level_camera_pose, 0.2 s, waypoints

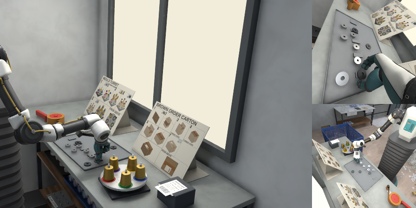R -237 806 1514, 0 100 0, -9 0 100, 44, tips 15 17 125, 24 76 126, 6 76 125, -10 40 66, -21 39 60. Base. Camera 827, 2 31 95, 100 -7 0
R441701629500600500491500600044t500500500i500500500m500500500r500500500l500500500 B500500500

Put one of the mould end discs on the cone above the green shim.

R441701629500600500491500600033t500506500i500494500m500495500l501500500
